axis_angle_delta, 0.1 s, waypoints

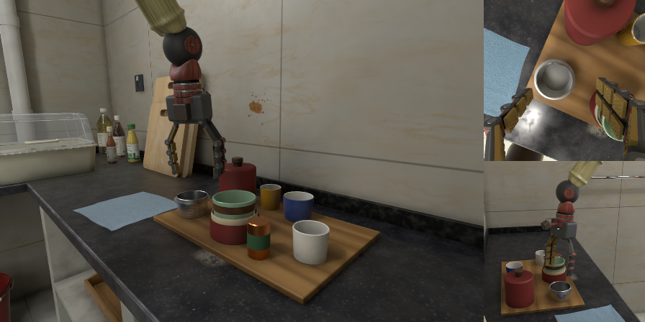R 645 -19 130, 12 4 -99, 42 -91 1, 102. Camera 222 -541 281, 73 65 -19, 66 -75 -1

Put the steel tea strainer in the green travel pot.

position: 0.3 2.4 -3.2; rotation: -0.38 0.90 0.19 7.0
